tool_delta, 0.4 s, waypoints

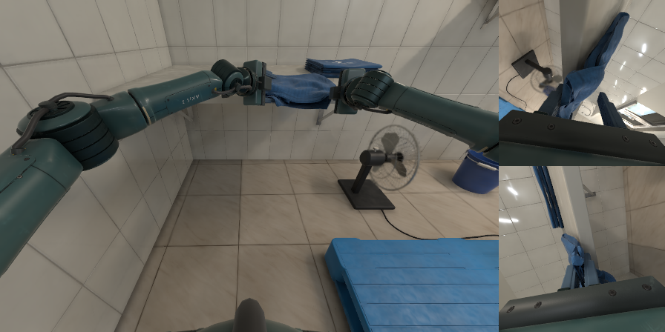R 279 152 605, 8 28 96, 0 96 -28, 9. L 72 137 611, 60 28 75, 1 -94 34, 60. Base. Head 0 36. Camera 962, 0 59 81, 100 0 0

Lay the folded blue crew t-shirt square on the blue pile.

R500502501499500500498 L502495503513500491490 B500500500 E501500
